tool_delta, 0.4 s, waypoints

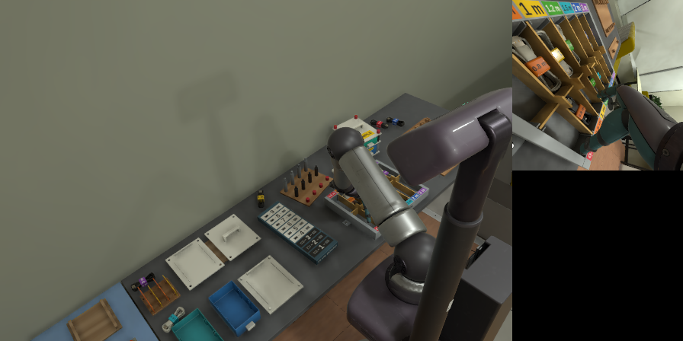R 326 1239 1084, 30 90 -33, 76 -1 65, 96, tips 15 -10 124, 23 103 125, 6 103 126, -10 40 62, -22 39 57. Base. Camera 1298, -8 66 74, 99 12 0

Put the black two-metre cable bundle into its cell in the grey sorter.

R495515460500508498459t500522501i500476501m500475500r500500504l501500503 B500500500
